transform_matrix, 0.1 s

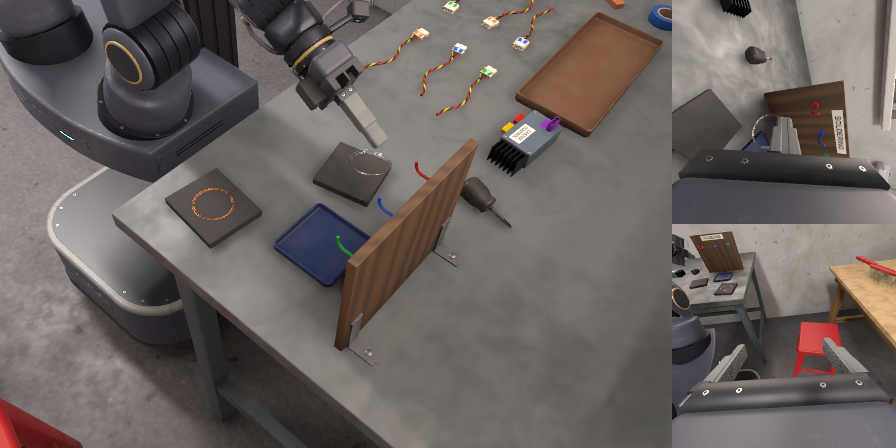R 439 -68 954, 4 88 -48, 100 -4 1, 110. L 7 581 925, 4 87 -50, 37 45 81, 0. Camera 491 860 1464, -50 -34 -80, -63 77 7
right matrix: 0.013 0.999 0.041 0.439 0.478 -0.042 0.877 -0.068 0.878 0.008 -0.478 0.954; gripper: 0.110
left matrix: -0.928 0.370 0.035 0.007 0.214 0.453 0.866 0.581 0.305 0.811 -0.500 0.925; gripper: 0.000

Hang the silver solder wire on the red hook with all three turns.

right matrix: 0.012 0.999 0.041 0.439 0.478 -0.042 0.877 -0.068 0.878 0.009 -0.478 0.954
left matrix: -0.973 0.229 -0.031 0.009 0.090 0.499 0.862 0.586 0.213 0.836 -0.506 0.936
